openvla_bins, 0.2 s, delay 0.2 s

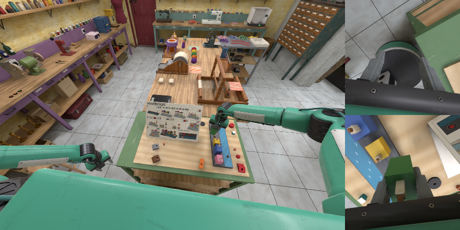R 299 104 825, -3 65 76, -91 -34 26, 36. L -416 315 719, 0 64 77, 73 -53 43, 59. Base. Camera 855, 0 -65 -76

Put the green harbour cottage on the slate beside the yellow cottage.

134 137 144 129 115 113 0 128 128 128 128 128 128 138 128 128 128
